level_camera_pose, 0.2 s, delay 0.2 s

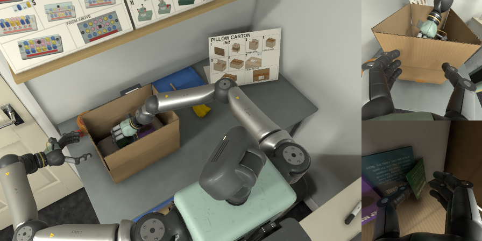R -276 1147 677, -57 82 5, -74 -49 -47, 33, tips 0 -26 145, 23 32 146, 0 25 146, -23 24 146. L -405 1033 559, 74 37 56, 60 -1 -80, 89, tips 0 54 145, 23 -53 147, 0 -53 146, -23 -53 147. Camera 1258, 0 83 56, 100 -1 0
R431787419443582505426451453033t500500500i500500500m500500500r500500500 L399758390574537556560499420089t500500500i500500500m500500500r500500500

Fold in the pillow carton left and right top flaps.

R433787420443582505426451453034t500499500i500495500 L399758390574537556560499420090i500499500
